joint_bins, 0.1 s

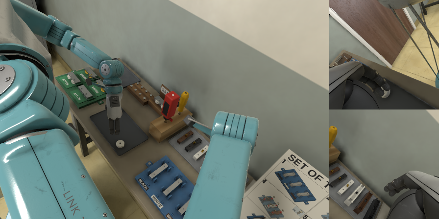R joints 118 101 -113 124 69 -58 29, 405 -441 264, 0 0 -100, 100 0 0, 96, tips 15 -12 123, 21 106 124, 4 106 125. L joints 56 17 -85 95 75 -57 -41, 313 -54 58, 0 1 -100, 38 93 1, 44, tips 15 -18 125, 24 -77 126, 6 -77 126. Torso joints 338. Base. Camera 42 -502 706, 56 44 -71, 73 -66 17

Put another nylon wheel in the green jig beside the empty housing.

128 128 128 128 128 128 128 255 128 128 128 128 128 128 128 128 128 122 120 128 126 104 131 157 117 128 128 128 128 128 128 128 128 128 128 128 128 128
